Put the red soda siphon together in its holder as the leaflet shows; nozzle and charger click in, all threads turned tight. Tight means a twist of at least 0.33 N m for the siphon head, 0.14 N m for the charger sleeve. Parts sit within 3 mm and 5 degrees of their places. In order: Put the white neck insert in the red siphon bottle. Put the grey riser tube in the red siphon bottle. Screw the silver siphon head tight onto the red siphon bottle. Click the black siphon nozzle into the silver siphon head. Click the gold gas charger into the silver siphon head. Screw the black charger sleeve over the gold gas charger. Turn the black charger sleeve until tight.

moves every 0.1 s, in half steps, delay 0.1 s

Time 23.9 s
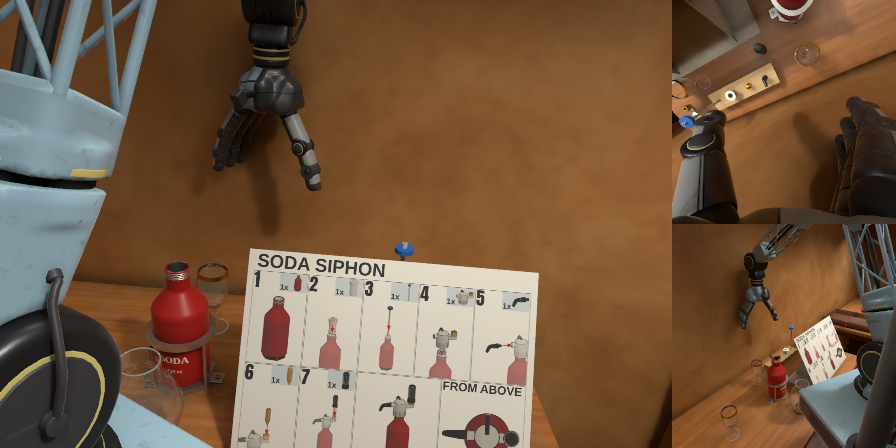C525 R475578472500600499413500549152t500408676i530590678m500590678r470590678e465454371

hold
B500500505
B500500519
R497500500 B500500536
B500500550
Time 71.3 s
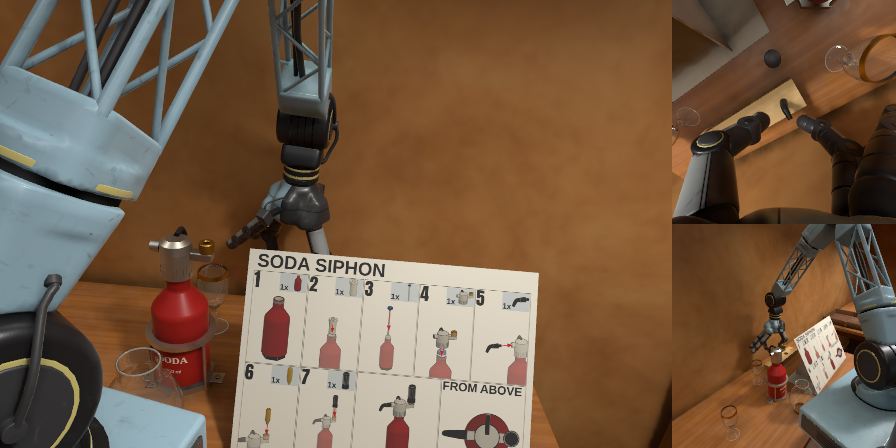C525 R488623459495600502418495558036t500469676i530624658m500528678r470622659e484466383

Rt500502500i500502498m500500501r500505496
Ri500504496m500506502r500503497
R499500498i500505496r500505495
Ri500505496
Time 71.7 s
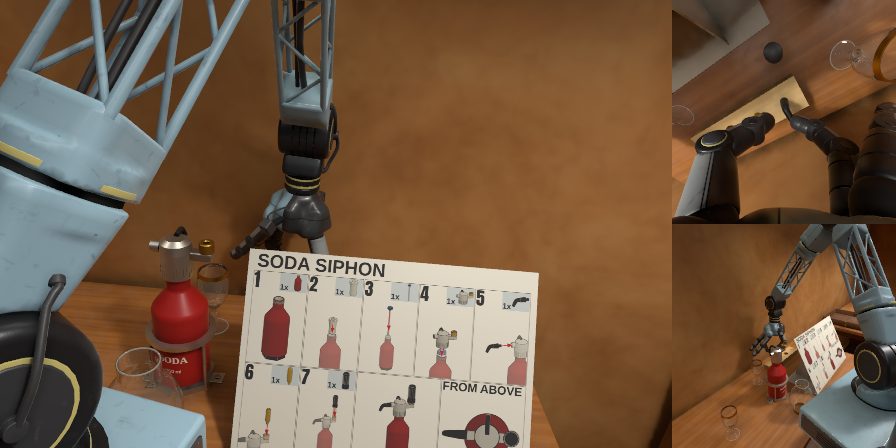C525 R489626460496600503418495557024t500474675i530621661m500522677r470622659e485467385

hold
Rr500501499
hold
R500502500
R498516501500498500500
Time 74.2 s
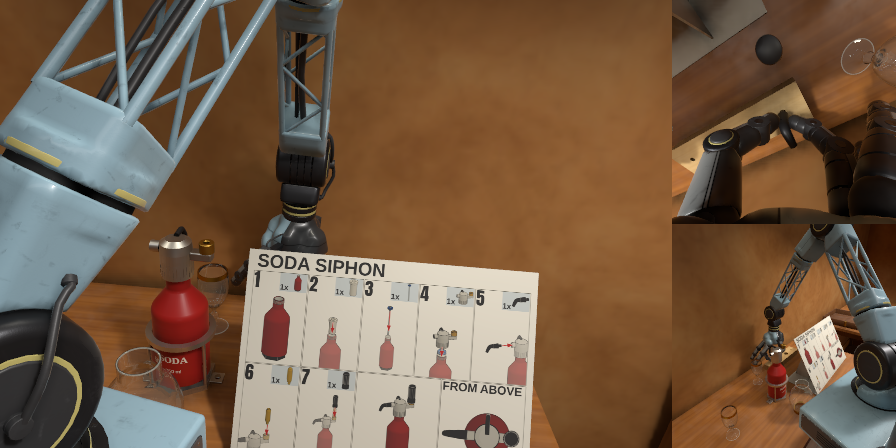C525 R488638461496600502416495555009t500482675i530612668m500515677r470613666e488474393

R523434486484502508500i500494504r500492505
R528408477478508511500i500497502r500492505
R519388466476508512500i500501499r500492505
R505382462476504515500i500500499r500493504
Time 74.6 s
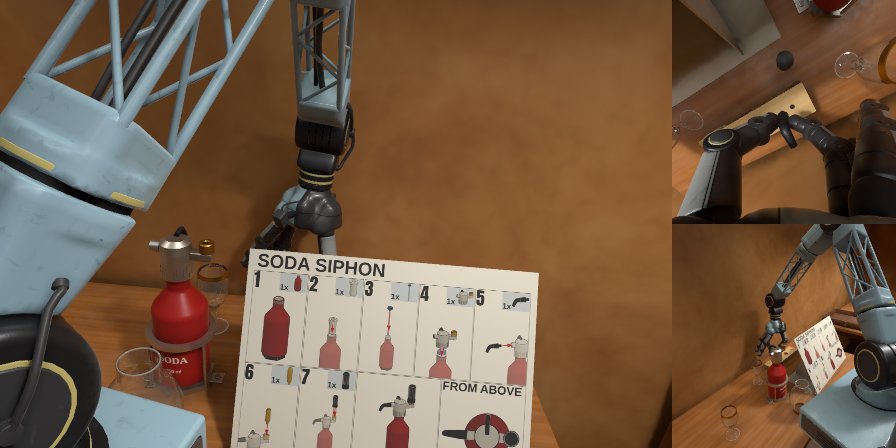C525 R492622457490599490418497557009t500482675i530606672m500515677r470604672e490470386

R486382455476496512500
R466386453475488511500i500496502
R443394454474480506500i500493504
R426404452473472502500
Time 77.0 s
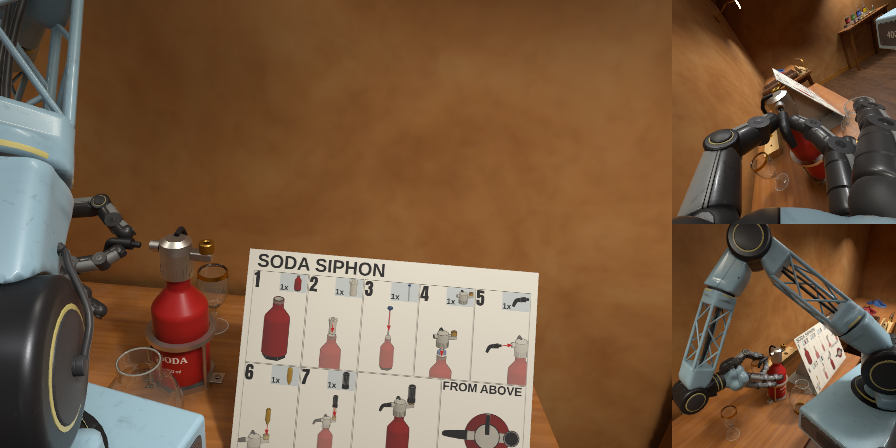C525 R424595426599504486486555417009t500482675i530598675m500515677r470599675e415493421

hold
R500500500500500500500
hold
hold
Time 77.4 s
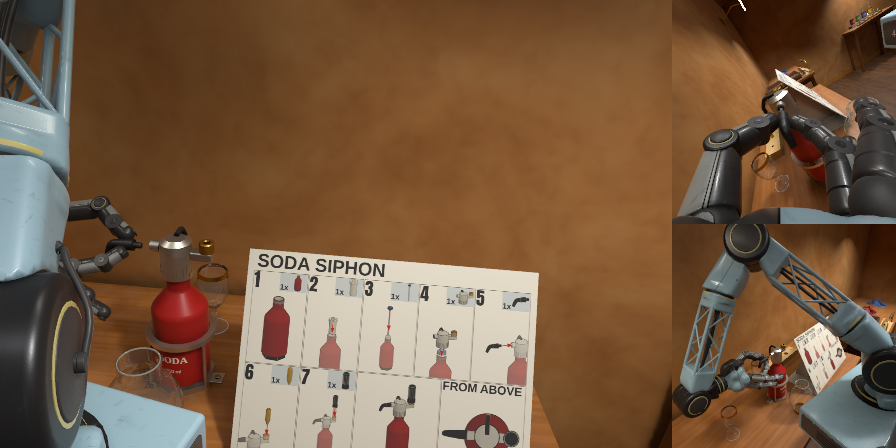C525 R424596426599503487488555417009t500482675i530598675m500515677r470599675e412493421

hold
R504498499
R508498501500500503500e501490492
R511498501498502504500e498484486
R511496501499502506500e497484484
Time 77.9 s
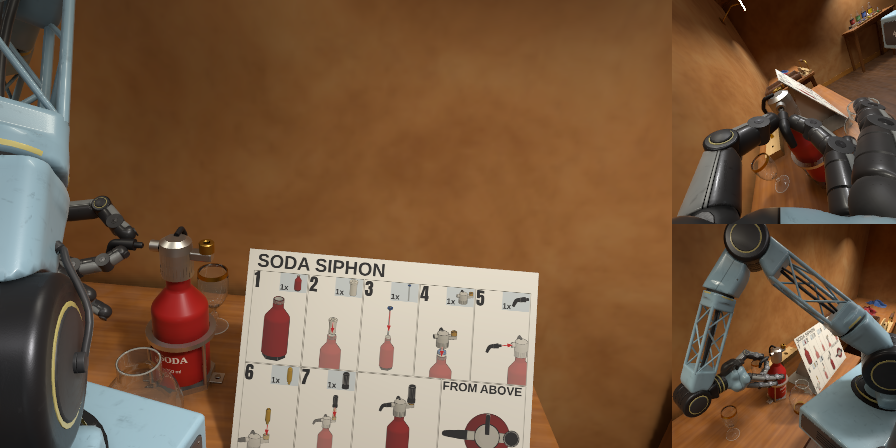C525 R425595426599503487488554417009t500482675i530598675m500515677r470599675e412492420

R511496501e497484487
R511496501500500503500e494484487
R510500499500500503500e490486485
R510500499e489486483
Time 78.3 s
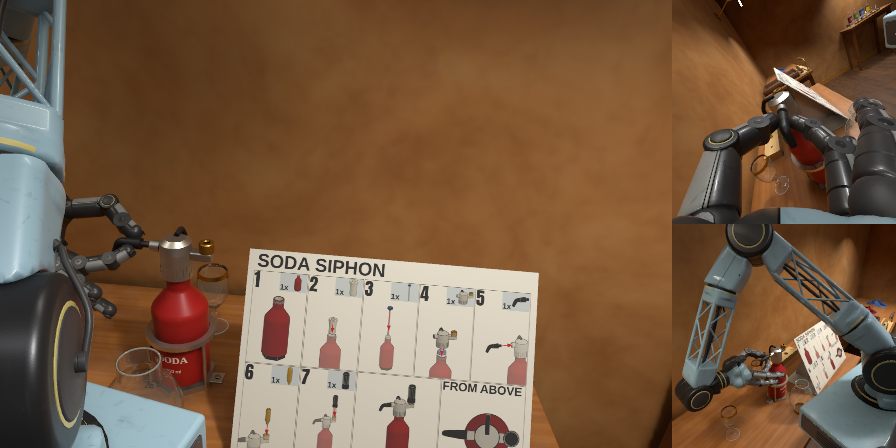C525 R427595426599506486485554417009t500482675i530598675m500515677r470599675e411489417

R512498498500500503500e489484483
R512498498e492484484
R513498500500500503500e492486484
R512498498e490486485
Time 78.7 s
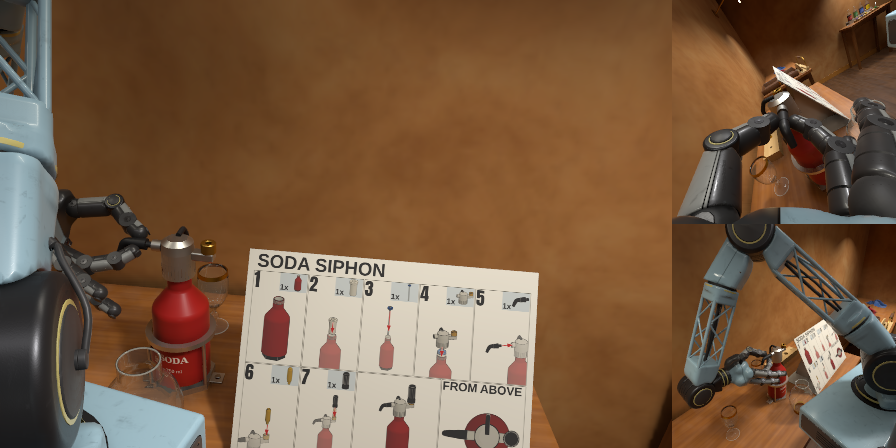C525 R429595426599507486484553417009t500483675i530598675m500515677r470599675e409486414

R512498498503500503500e490486485
R513500500e490486485
R514500498500500503500e490488485
R514500498e492488484
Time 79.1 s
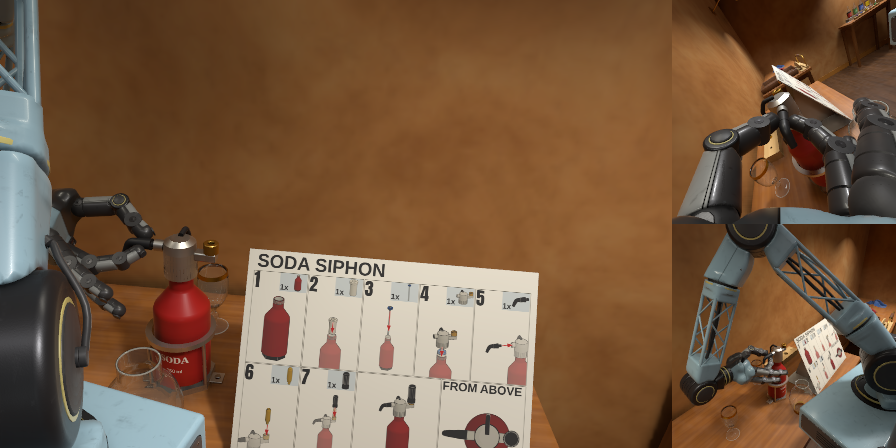C525 R431594426599509486484554417009t500483675i530598675m500515677r470599675e405483410

R517498499500500503500e490490485
Re493490488
hold
hold
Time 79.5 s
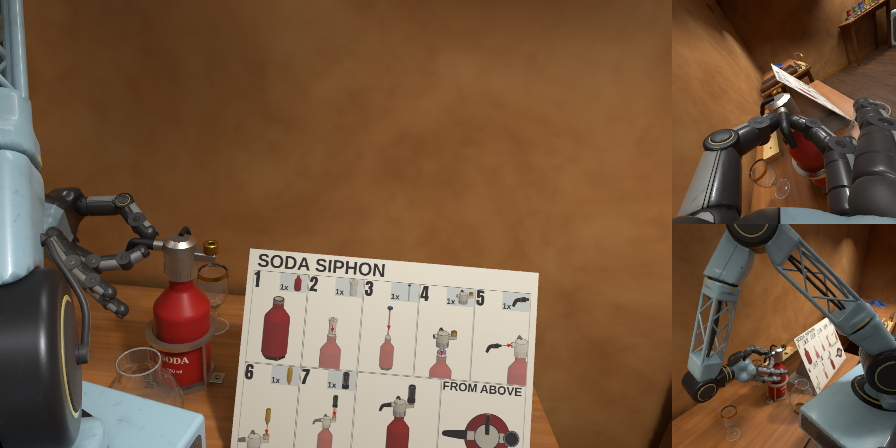C525 R432594426599510486483553417009t500483674i530598675m500515677r470599675e404481408

R506502501500500497500
R501504502501500494500
R498504501499500493500e481514505
R496504501501500494500t500516494i500499500m500474488r500499500e476512499
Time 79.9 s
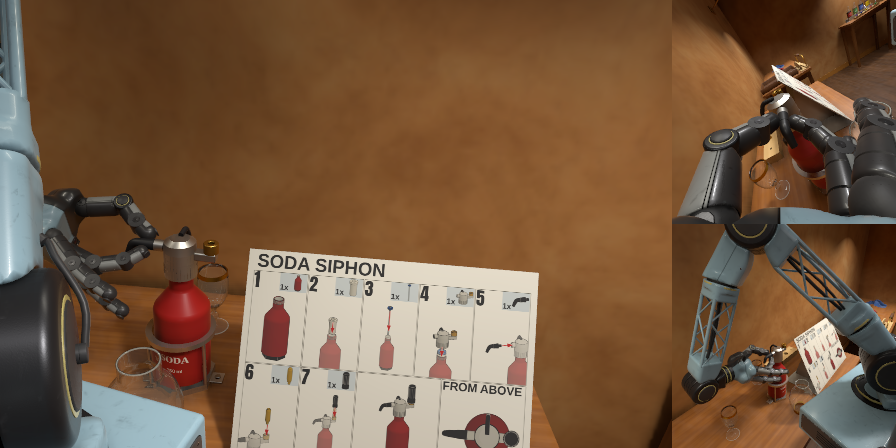C525 R432594426599508486484554417009t500483674i530598675m500515677r470599675e403483409

R494504499500500497500t500505498m500491497e480508498
R496502501t500500499i500501500m500500501r500501500
Rt500500499i500501500m500501500r500501500
Rt500500499
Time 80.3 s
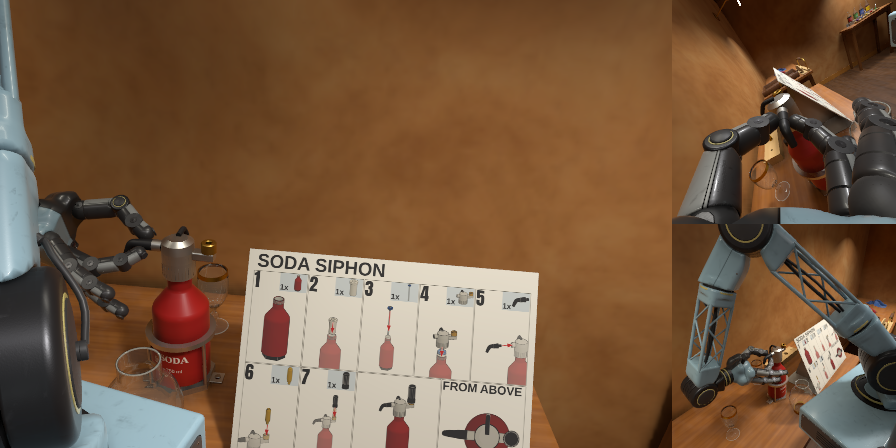C525 R431595426599506486485554417012t500481675i530599675m500517678r470599675e399484408

Rt500499500m500500499
R497500500t500497500m500502499
R484498503t500492501i500508495m500508500r500508495
R470496504t500490501i500514491m500510500r500514491e471504487
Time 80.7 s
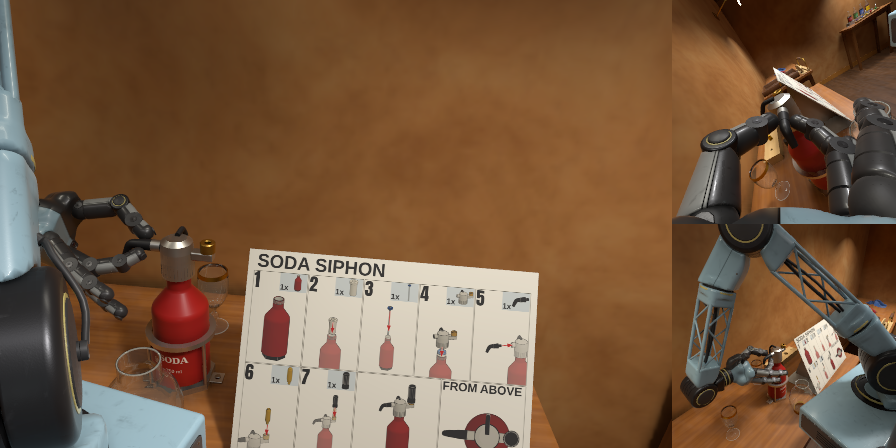C525 R430595426599506486485554417016t500479675i530599675m500519678r470599675e398484408

R457496507500504503500t500493501i500516490m500508500r500519487e458500478
R449498511502508509500i500516489m500503500r500516489
R461508519505518522500i500513490r500513490
R485520526511528535500
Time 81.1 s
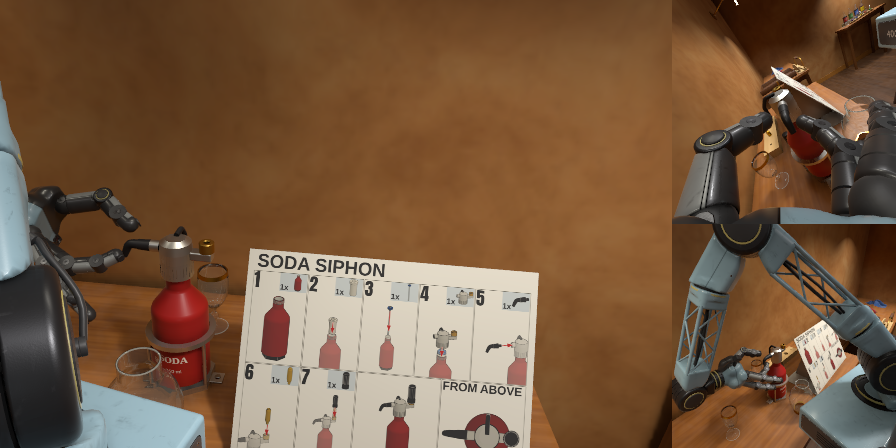C525 R422594428598508483481554418032t500472675i530615665m500527678r470616664e393484405

R514528533517536546500i500505495r500504496
R539530538522540552500
R564528546526542553500i500502498
R584526550531540552500r500501499e608446473
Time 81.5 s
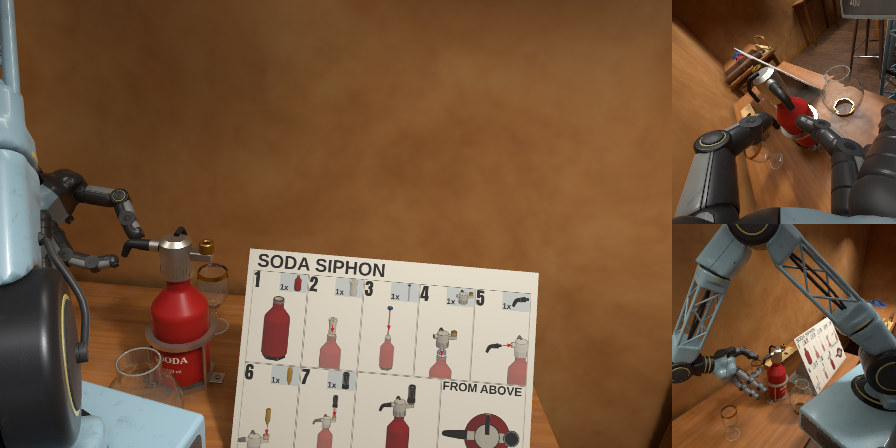C525 R423601434585539464447552432032t500472676i530623658m500527678r470624658e406479406

R599520553535532549500e602444459
R608514551537526545500e602444454
R615508550535520541500
R621506548534514537500
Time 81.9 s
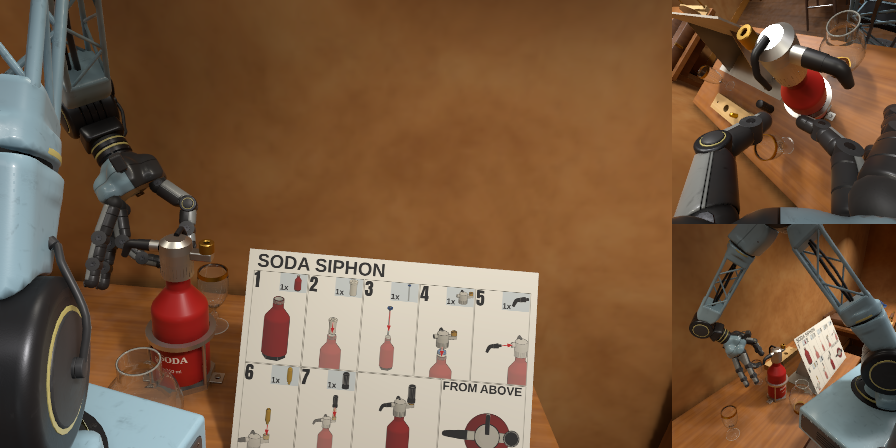C525 R441606444555572459418540460032t500472676i530625656m500527678r470624657e427469400

R620506543530508533500
R619506536529506528500
R619512534525504526500
R618518529523502525500e564494480
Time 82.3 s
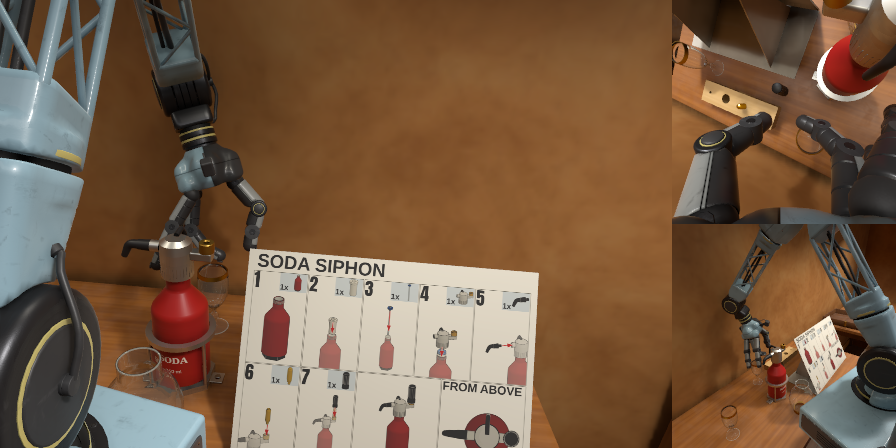C525 R465609454533590472407526475032t500472676i530625656m500527678r470624657e446462393

R619528524522502526500e545502494
R619540518522504526500e539512509
R617554512522506526500e545522523
R602568506522508523500e551532530
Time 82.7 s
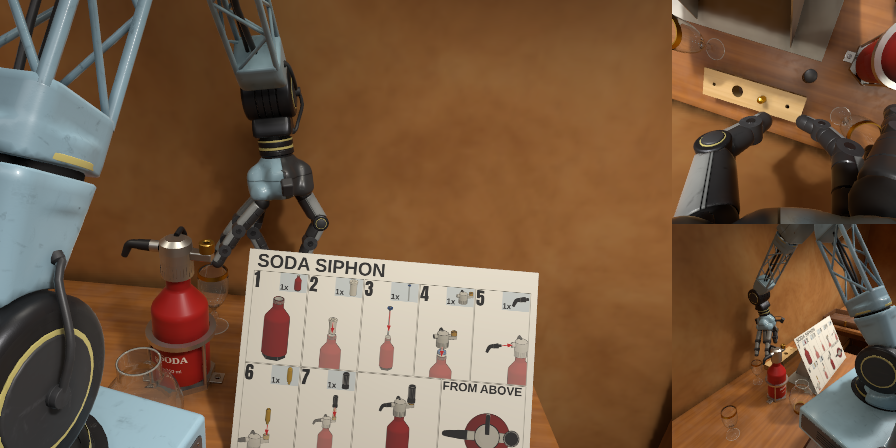C525 R489614460514598486402511481032t500472676i530625656m500527678r470624657e457463392

R577570501519510520500e554534528
R541558497514508514500e548526517
R517538496509504508500
hold
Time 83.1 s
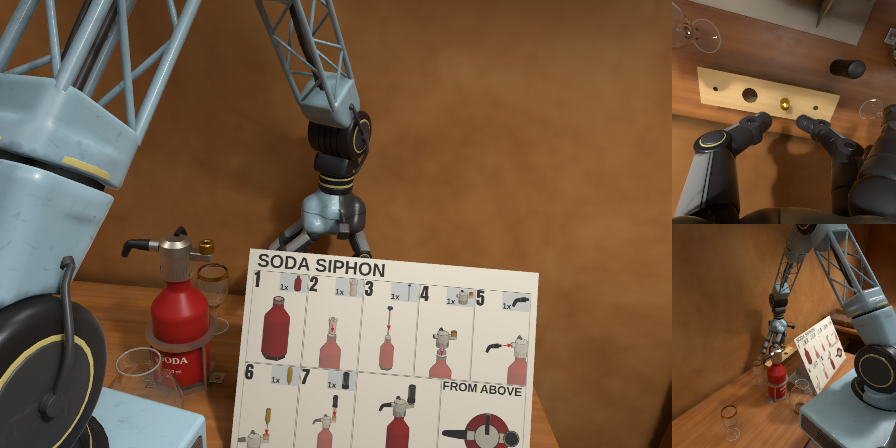C525 R505628461498600498401498488032t500472676i530625657m500527678r470624657e468470398

R499504498
hold
hold
hold
R497514500
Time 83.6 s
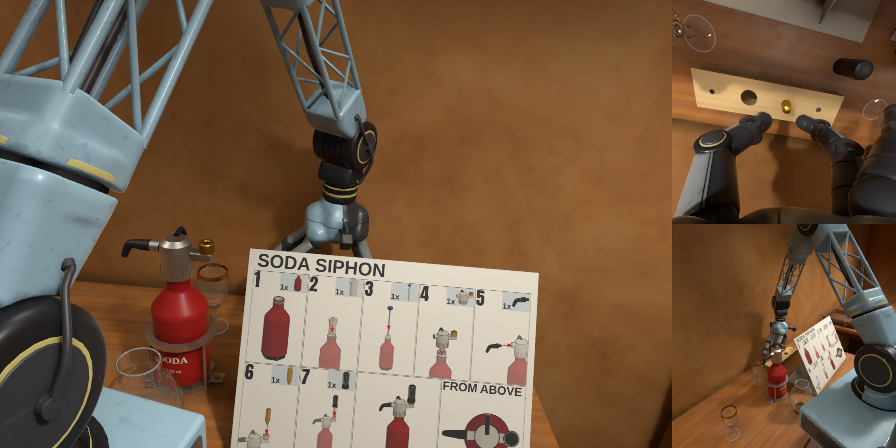C525 R505630461497600500401497488032t500472676i530625657m500527678r470624657e470471398

R492528499500502500500
R492542499
R492546499t500501500m500499500
R496544498t500504500m500496500
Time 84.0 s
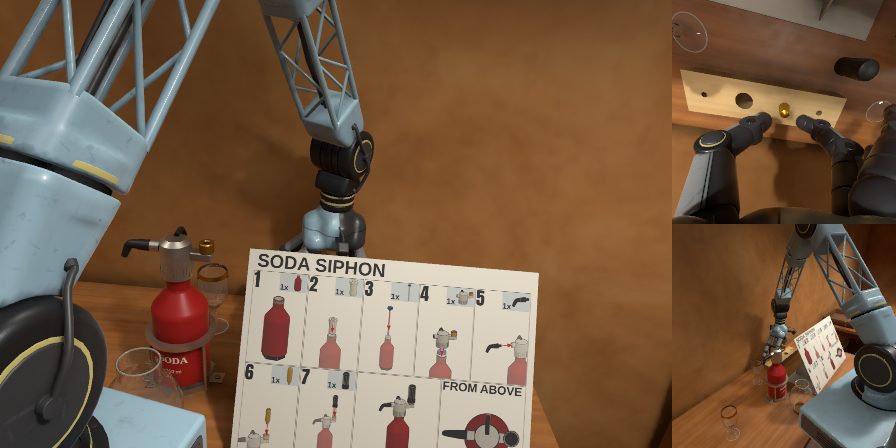C525 R504635461497600500401497489032t500472676i530625657m500527678r470624657e471473401

R499532498
R500516500t500504500m500496500
Rt500504500m500496500
R500500500t500504500m500496500
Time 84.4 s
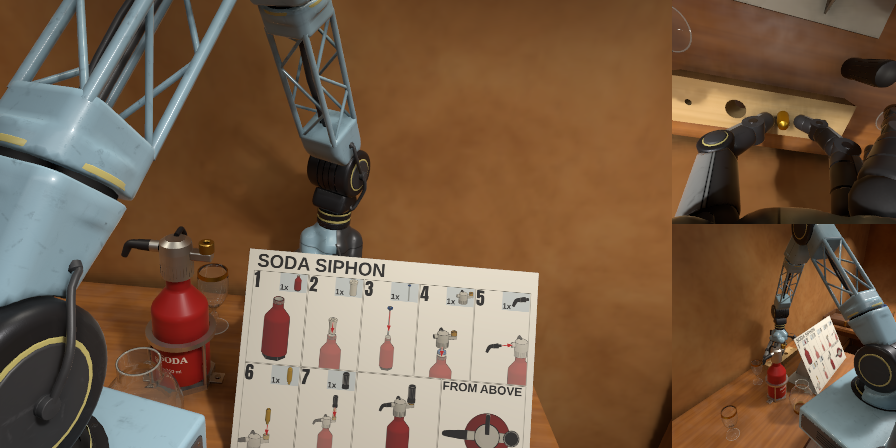C525 R504642460497600499401497489024t500475676i530625657m500523678r470624657e473477404

Rt500504500m500496500
Rt500504500m500496500
Rt500504500m500496500
Rt500499500m500496500
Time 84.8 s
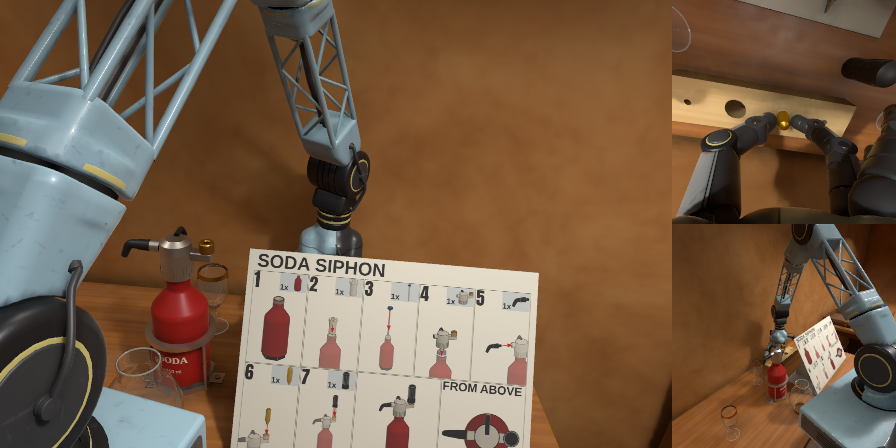C525 R504642460497600500401497489015t500480676i530625657m500518678r470624657e473477404

Rt500506498i500497503m500490497r500498502
Rt500514494i500494505m500479490r500495504
Rt500521491i500493506m500471485r500493506
R500498500i500492506r500492506
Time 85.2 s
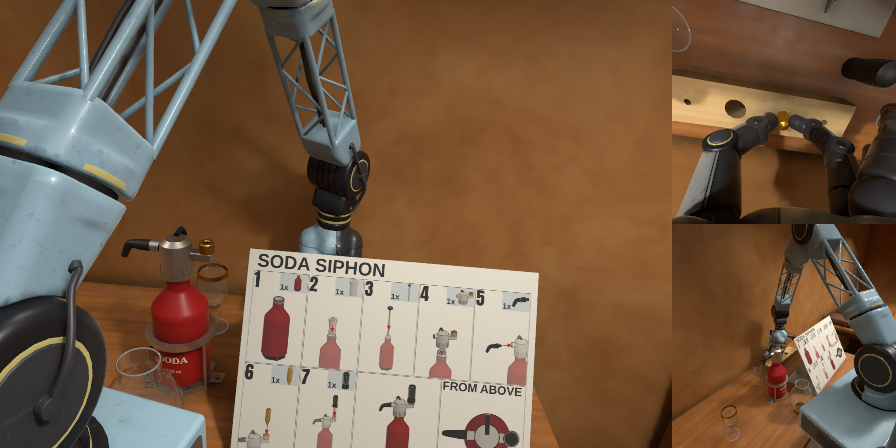C525 R504642460497600500401497489012t500480675i530621660m500516677r470622659e473477404

R500484500t500520491i500492506m500472486r500492506
R500466500i500492506r500492506
R499448498i500492505r500492505
R497434497i500492505r500492505
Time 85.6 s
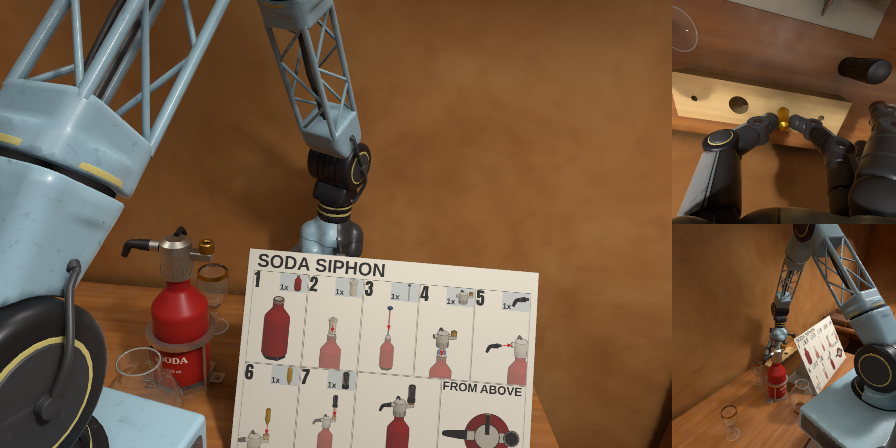C525 R504638460497600500401497489011t500481675i530612667m500516677r470612666e472475402

R488412492500500503500i500492505r500492505e470452452
R476394484498498504500i500492505r500492505
R461384472498498507500i500492505r500492504
R452382464498500510500i500492504r500492504
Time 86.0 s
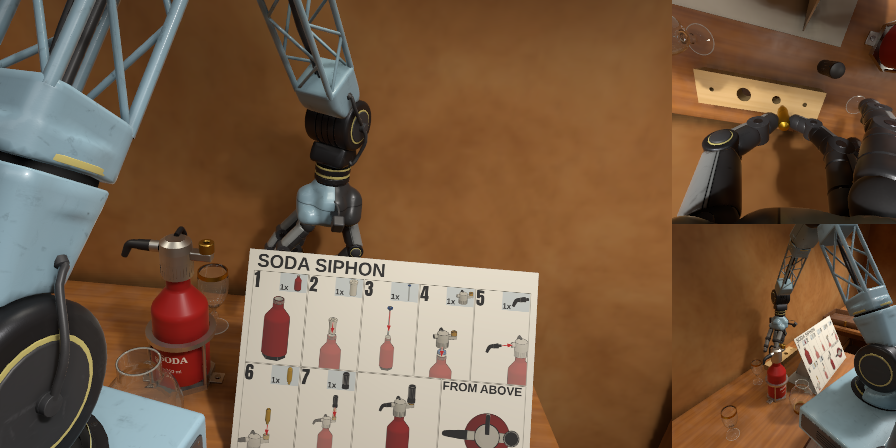C525 R500618458496600500401496488011t500481675i530602673m500516677r470603672e466465392

R442386455496502511500r500493503
R432390450498502510500
R424398446
R419404440
